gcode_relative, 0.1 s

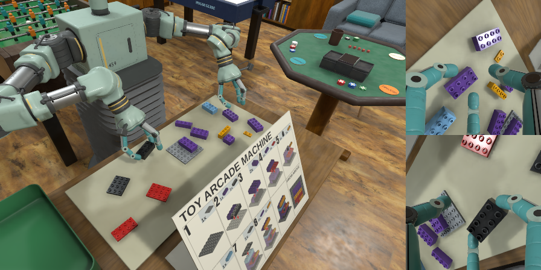R 492 -190 74, 50 15 -86, -82 -26 -52, 72, tips 0 -44 146, 39 22 147, -38 21 146. L 555 205 81, 54 -9 -84, 83 -13 55, 50, tips 0 33 147, 29 -17 146, -28 -16 146. Base. Camera 957 -500 656, -45 56 -69, 75 66 5

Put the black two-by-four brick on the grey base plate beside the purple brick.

T1 G91 G1 X2.5 Y5.7 Z0.5 A-0.1 B-0.2 C4.0 S57.0
T2 G91 G1 X0.0 Y0.0 Z0.0 A0.0 B0.0 C0.0 S50.3
